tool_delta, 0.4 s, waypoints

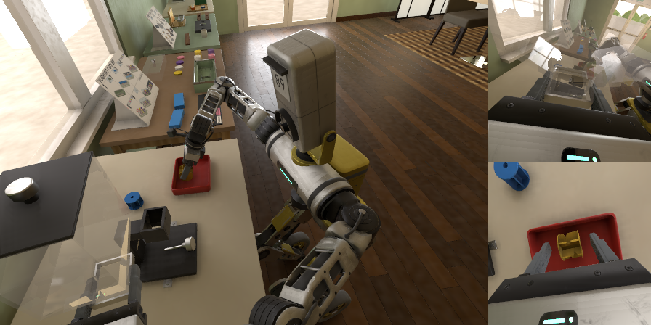R -270 646 682, -47 88 -6, -13 0 99, 75. L -268 449 189, -29 17 94, 95 0 30, 66. Base. Camera 700, -4 68 73, 100 7 0

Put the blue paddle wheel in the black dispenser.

R530493461500500500500 L501501500499501500490
